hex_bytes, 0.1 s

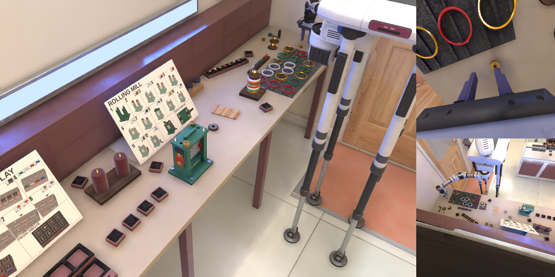R 609 1048 2123, 0 100 -1, -74 0 68, 36. Base. Camera 1110, 0 66 75, 100 0 0

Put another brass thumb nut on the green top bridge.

7F983F83A80980A787A9B800800800
